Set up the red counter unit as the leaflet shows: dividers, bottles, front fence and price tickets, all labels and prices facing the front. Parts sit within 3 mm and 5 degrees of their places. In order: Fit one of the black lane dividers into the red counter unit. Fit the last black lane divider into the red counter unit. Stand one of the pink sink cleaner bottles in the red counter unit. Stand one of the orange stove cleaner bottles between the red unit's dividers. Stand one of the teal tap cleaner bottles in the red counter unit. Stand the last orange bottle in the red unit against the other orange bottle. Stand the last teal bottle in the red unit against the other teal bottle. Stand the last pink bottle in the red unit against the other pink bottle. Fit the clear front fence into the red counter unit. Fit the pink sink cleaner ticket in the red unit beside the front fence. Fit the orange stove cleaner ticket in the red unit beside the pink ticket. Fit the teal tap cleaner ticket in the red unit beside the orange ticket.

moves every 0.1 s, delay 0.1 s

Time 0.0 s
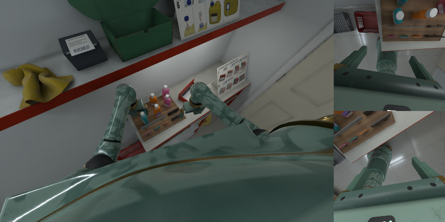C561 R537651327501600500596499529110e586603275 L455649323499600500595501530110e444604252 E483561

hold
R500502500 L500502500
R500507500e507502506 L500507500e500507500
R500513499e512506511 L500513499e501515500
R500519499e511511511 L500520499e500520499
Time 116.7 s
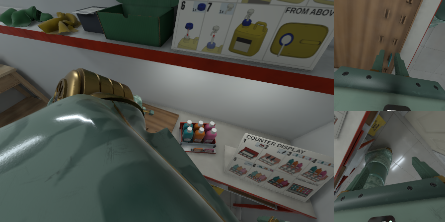C552 R600654220501600500554499416110e580593151 L454665352500600500466500406026e408583302 E557551

L460529503500503500500
L471528501500503501500e506510493
L486522500e508511496
L496514500
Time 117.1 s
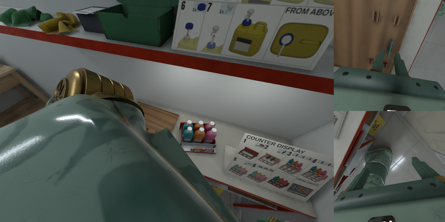C552 R600654220501600500554499416110e580593151 L436677354500600500461500408026e408584299 E557551

hold
hold
hold
hold
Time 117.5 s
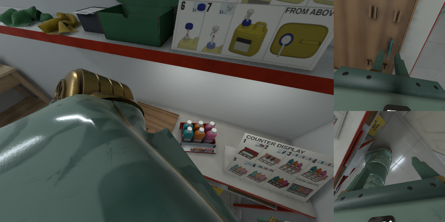C552 R600654220501600500554499416110e580593151 L435681354499600500461500408026e410586299 E557551

L501506499
L501513499501500500500
L500516500
L500514500
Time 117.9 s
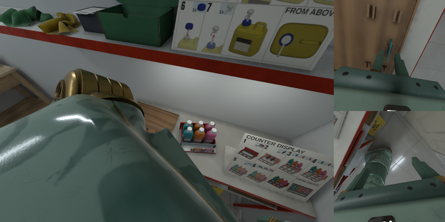C552 R600654220501600500554499416110e580593151 L435685354500600501461500408026e411588299 E557551

L500508500
hold
hold
L500499500500500500474
hold
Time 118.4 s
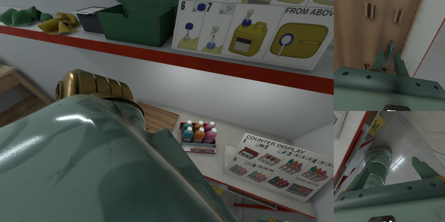C552 R600654220501600500554499416110e580593151 L435688354499600501461501408026e413590299 E557551

L500500500
hold
L500499499
L500494500
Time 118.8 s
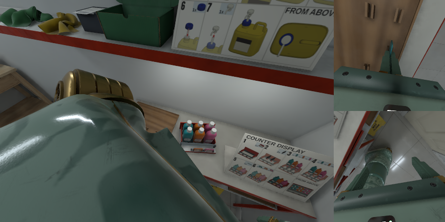C552 R600654220501600500554499416110e580593151 L435688354499600501461501408002e413590299 E557551

L501488500
L505484499
L510482499
L521478498
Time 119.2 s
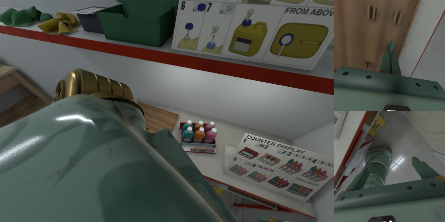C552 R600654220501600500554499416110e580593151 L436683354499600501461501408002e411587299 E557551

L532473497e497496502
L539470495e499498504
L542470493e502499508
L545473490
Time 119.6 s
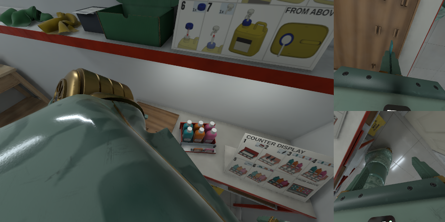C552 R600654220501600500554499416110e580593151 L449672352499600501461501408002e409585300 E557551

L547476489
L548480486500498499500
L549484484500496499500
L549489482500494500500e523519510
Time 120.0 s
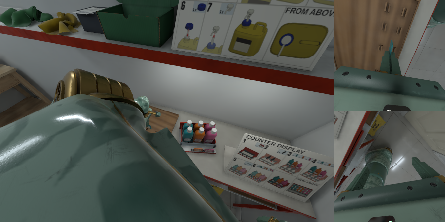C552 R600654220501600500554499416110e580593151 L472660346500600502463501407002e415588307 E557551

L549493480500492500500e528524506
L549498478500491499500e532526502
L549502477501491499500e535527498
L549505476501491499500e539527493
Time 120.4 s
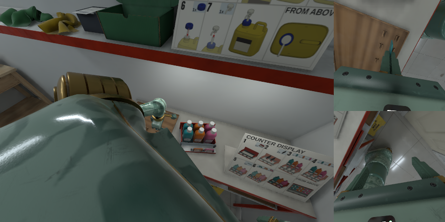C552 R600654220501600500554499416110e580593151 L490658338499600502473502404002e425596308 E557551

L548507476501491499500e541526488
L547510476501492499500e542523485
L546512476501492499500
L544516476501493499500
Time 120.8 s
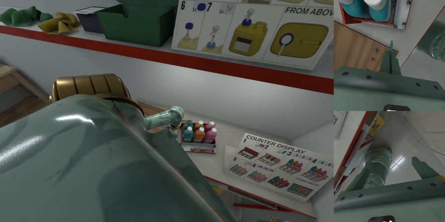C552 R600654220501600500554499416110e580593151 L512662328500600504486504401002e443608304 E557551

L542521477500495499500
L534527481500497499500
L525531486
L514526492
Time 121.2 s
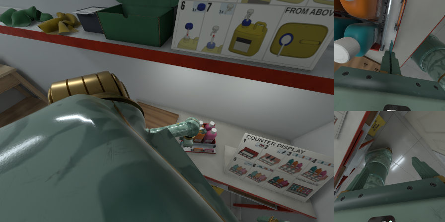C552 R600654220501600500554499416110e580593151 L529671319500600505494505400002e459613298 E557551

L505518496
L500510499
hold
hold
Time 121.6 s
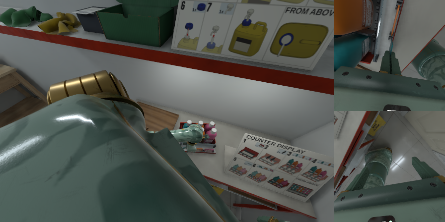C552 R600654220501600500554499416110e580593151 L534680316500600505495505400002e464613298 E557551

hold
hold
L499502501
L499504502500501501500
L499504503
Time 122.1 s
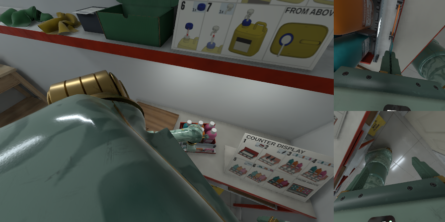C552 R600654220501600500554499416110e580593151 L533680317500600505494505400002e464613298 E557551

L500504502
L500505501
L500505500
L500505500
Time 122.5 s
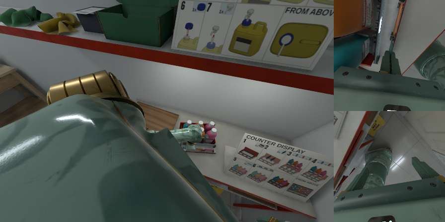C552 R600654220501600500554499416110e580593151 L533682317500600505494505400002e464613299 E557551

L500506500
L500506500
L500505500
L499505500
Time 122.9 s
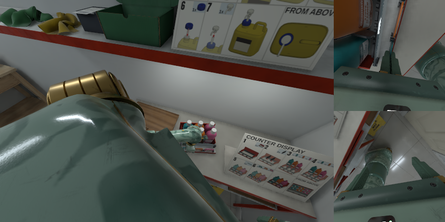C552 R600654220501600500554499416110e580593151 L533685318500600505494505400002e465613300 E557551

L499504500
L500500500
hold
hold
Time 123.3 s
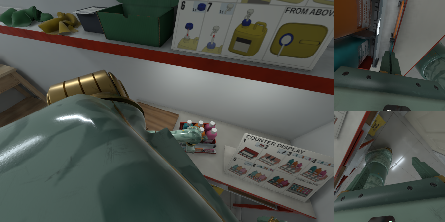C552 R600654220501600500554499416110e580593151 L533686318500600505494505400002e465613300 E557551

hold
hold
hold
L500500500500500500510
hold
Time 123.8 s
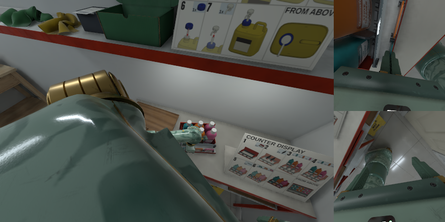C552 R600654220501600500554499416110e580593151 L534686318500600505494505400002e465613300 E557551

hold
hold
L499499500
L499495500
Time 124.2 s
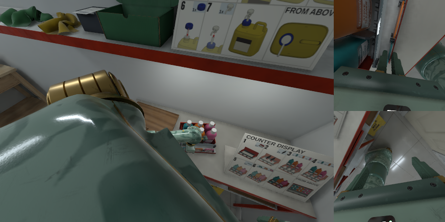C552 R600654220501600500554499416110e580593151 L534686318500600505494505400012e465613300 E557551

L499490500
L499487499
L498485496
L495479492
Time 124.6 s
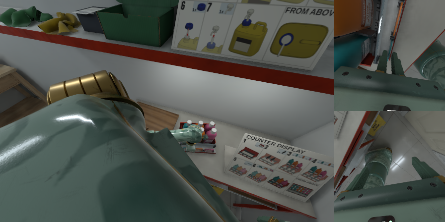C552 R600654220501600500554499416110e580593151 L533681317500600505494505400012e464613299 E557551

L492470489500500500538
L488463486
L485462485
L481470480
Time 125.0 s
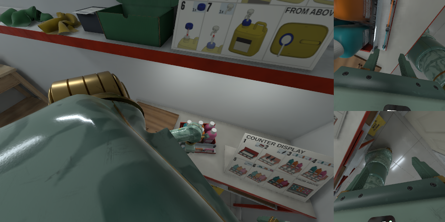C552 R600654220501600500554499416110e580593151 L529668312500600505493505400050e459614295 E557551

L478483474
L481493476
L487498482
L493500490
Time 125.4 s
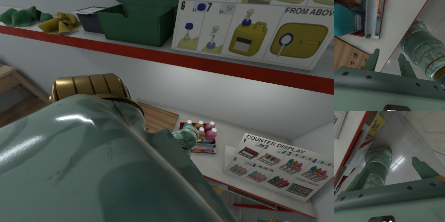C552 R600654220501600500554499416110e580593151 L521661302500600505493505400050e451613287 E557551

hold
hold
hold
hold
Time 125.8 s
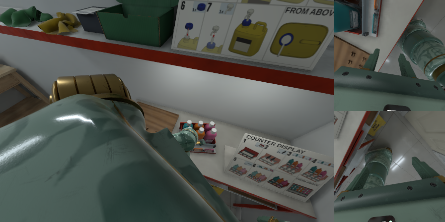C552 R600654220501600500554499416110e580593151 L520661300500600505493505400050e449613285 E557551

hold
hold
hold
hold
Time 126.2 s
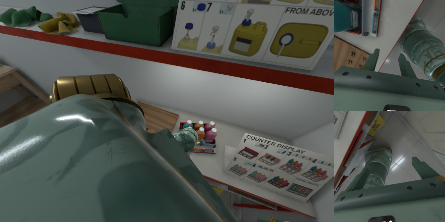C552 R600654220501600500554499416110e580593151 L520661300500600505493505400050e449613285 E557551

hold
hold
hold
hold
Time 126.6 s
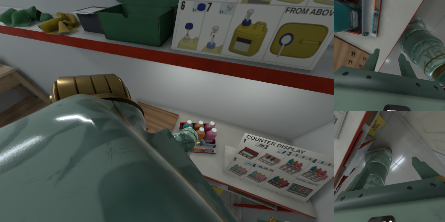C552 R600654220501600500554499416110e580593151 L520661300500600505493505400050e449613285 E557551

done
